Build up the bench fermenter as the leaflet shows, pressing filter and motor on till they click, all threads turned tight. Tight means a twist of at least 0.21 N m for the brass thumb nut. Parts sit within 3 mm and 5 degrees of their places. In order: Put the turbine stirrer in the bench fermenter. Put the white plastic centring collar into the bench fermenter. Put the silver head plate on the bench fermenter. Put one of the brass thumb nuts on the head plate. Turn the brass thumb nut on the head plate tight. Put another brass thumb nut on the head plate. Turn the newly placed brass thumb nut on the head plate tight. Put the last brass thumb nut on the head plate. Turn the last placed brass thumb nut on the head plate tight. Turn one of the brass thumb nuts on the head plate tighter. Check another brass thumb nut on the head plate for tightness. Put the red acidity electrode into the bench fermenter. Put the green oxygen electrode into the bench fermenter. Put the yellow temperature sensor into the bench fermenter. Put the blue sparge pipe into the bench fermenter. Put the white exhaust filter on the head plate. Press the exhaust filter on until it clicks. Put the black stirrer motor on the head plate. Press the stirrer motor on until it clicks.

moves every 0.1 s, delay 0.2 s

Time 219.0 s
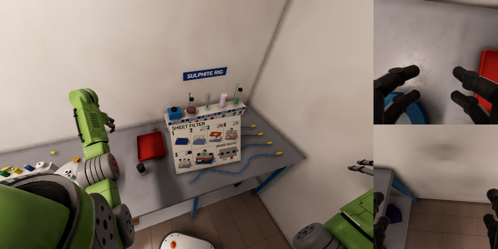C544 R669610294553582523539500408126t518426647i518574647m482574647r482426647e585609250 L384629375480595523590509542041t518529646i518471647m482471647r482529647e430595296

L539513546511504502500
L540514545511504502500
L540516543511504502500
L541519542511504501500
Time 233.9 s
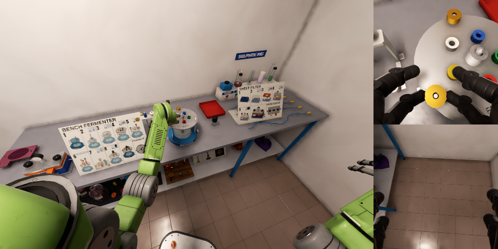C544 R669610294553582523539500408126t518426647i518574647m482574647r482426647e584608250 L473633400502577564600500497039t518528646i518472647m482480647r482521646e459613289

L499503499476500501500m500494500
L499503498470500501500t500500501i500498501m500492500r500504500
L499502498468500501500m500497500r500502500
L499501498470500501500r500501500
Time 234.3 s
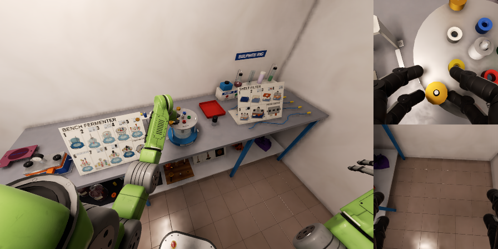C544 R669610294553582523539500408126t518426647i518574647m482574647r482426647e584608250 L473635399501589545600500497033t518525646i518476646m482477647r482524646e460606297

L499501498472500501500m500501500r500499500e504452548
L499501497481500501500
L499502497491500500500t500501501
hold
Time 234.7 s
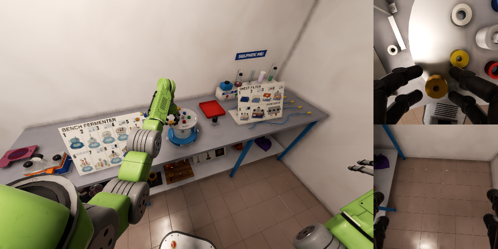C544 R669610293553582523539500408126t518426647i518574647m482574647r482426647e584608250 L473636398500600504600500497032t518524646i518475647m482475646r482525647e462585317

hold
L499499498501476500500t500499500i500501500r500499500
L499500498500452500500t500497499i500503499m500503499r500497499
L499500499500441500500t500492497i500510497m500510497r500490497
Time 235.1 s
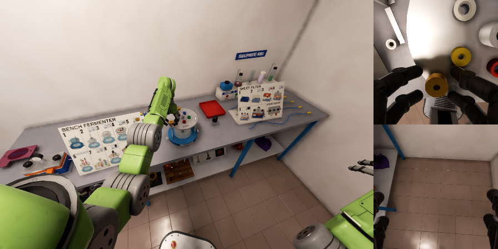C544 R669610293553582523539500408126t518426647i518574647m482574647r482426647e584608250 L473636397500600500600500509032t518524647i518476647m482475646r482524646e462582321

L499500500500440500500t500488496i500517495m500517495r500483495
L499500499500440500500t500488497i500517495m500517495r500483495
L499499498500441500500t500506503i500493503m500494503r500507503
L499498499501441500500t500510503m500488504r500513504
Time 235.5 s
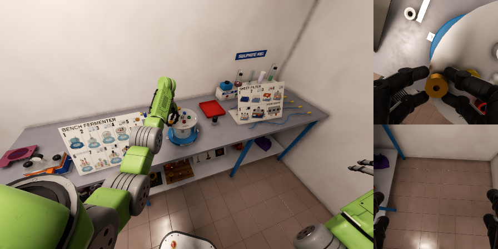C544 R669610293553582523539500408126t518426647i518574647m482574647r482426647e584608250 L473637397500600500557500582007t518513643i518490642m482489642r482511643e462587321

L499499499501441500500t500511503i500485504m500486504r500516504
L499500499500441500500t500504500i500494501m500494501r500507501
L499499499500441499500t500501500m500499500r500501500
L499499499500441499500t500499500
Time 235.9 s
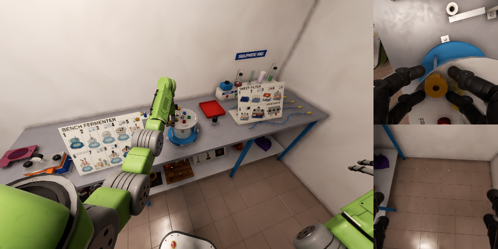C544 R669610293553582523539500408126t518426647i518574647m482574647r482426647e584608250 L473637397500600501485499599029t518523647i518478647m482477647r482524647e462591322

L499500498500441500500i500501500r500498500
L499499499500440500500
L499499499500441499500
L498499498500441499500
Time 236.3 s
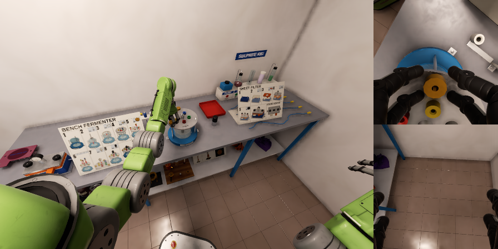C544 R669610293553582523539500408126t518426647i518574647m482574647r482426647e584608250 L473637397500600500415499552029t518522647i518477647m482477646r482523647e463594323

L499499498500441500500
L499499499500440500500
L499500499500441499500
L499499499500441499500
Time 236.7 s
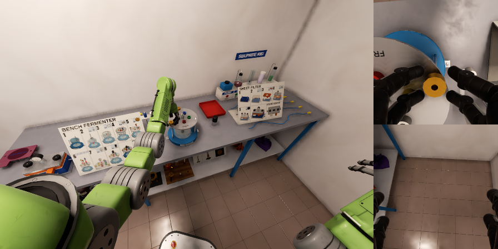C544 R669610293553582523539500408126t518426647i518574647m482574647r482426647e584608250 L473637397500600500409500458028t518522647i518478647m482477646r482523647e463597324

L499499498500441500500
L499498498500440500500
L499499498500440500500
L499499499500441500500
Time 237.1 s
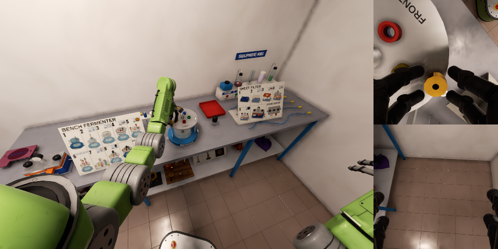C544 R669610293553582523539500408126t518426647i518574647m482574647r482426647e584608250 L473637397500600500463500407028t518522647i518478647m482477646r482523647e463598324

L499500498501441500500
L499499498501441500500
L499499498500445499500
L499498498500465499500
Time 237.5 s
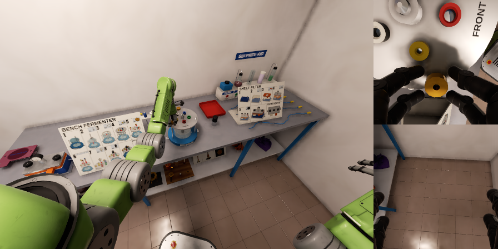C544 R669610293553582523539500408126t518426647i518574647m482574647r482426647e584608250 L473637397499600500557501418028t518522647i518478647m482477646r482523647e463600325

L498499498500486500500
hold
hold
hold
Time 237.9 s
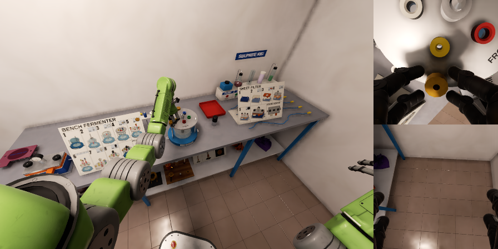C544 R669610293553582523539500408126t518426647i518574647m482574647r482426647e584608250 L473637397500600500580500440028t518522647i518478647m482477646r482523647e463600325

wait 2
L499499497
hold
L499499498
hold
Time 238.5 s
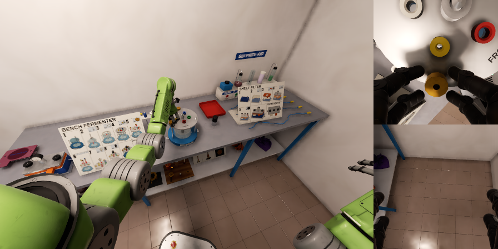C544 R669610293553582523539500408126t518426647i518574647m482574647r482426647e584608250 L473637397500600500580500440028t518522647i518478647m482477646r482523647e463600325

hold
Lt500495500i500505500m500505500r500495500
hold
Lt500495500i500505500r500495500
Lt500495500i500505500m500505500r500495500
Lt500495500i500505500m500505500r500495500
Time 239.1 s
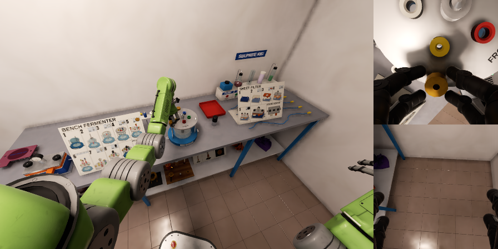C544 R669610293553582523539500408126t518426647i518574647m482574647r482426647e584608250 L473637397500600500580500440020t518518647i518482647m482481646r482519647e463600325

Lt500495500i500505500m500505500r500495500
Lt500496500i500505500m500505500r500495500
Lt500499499i500502499m500501499r500498499
Lt500494497i500509496m500508496r500491496
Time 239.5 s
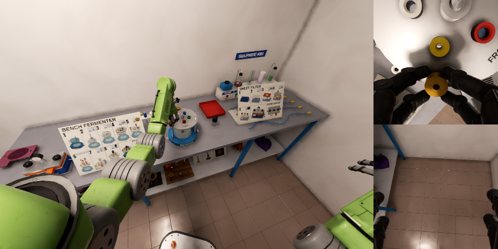C544 R669610293553582523539500408126t518426647i518574647m482574647r482426647e584608250 L473637397500600500580500440011t518513647i518486647m482486647r482514647e463600325

Lt500490495i500514493m500513494r500486493
Lt500491496i500512495m500511496r500489495
Lt500489495i500516493m500512495r500486494
Lt500486494i500519491m500513494r500485493
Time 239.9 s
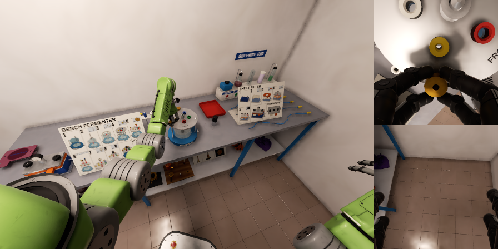C544 R669610293553582523539500408126t518426647i518574647m482574647r482426647e584608250 L473637397500600500580500440005t519511646i518490645m482491644r482509645e463600325

Lt500485493i500520490m500514493r500484492
L499498498500513500500t499487494i500518491r500485492
L499498498500537500500m500513493r500486492
L499498498500554500500t499493496i500515492m500511494r500488493
L499498497500559500500t499493496m500512494r500487493
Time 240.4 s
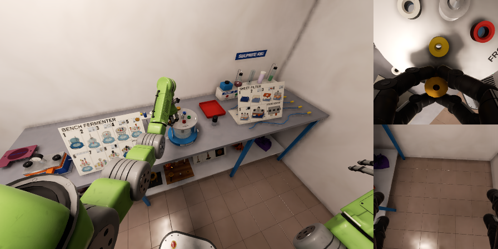C544 R669610293553582523539500408126t518426647i518574647m482574647r482426647e584608249 L473637397500600500576500435000t520506644i518492645m482494643r482506644e463600324

L499498497500560500500t499490496i500518491m500514493r500485493
L499498497500560500500t498489495i500520490m500516492r500484492
L499498497500560500500t498490495i500519490
L499498497500560500500t498492496i500518492m500514494r500486493
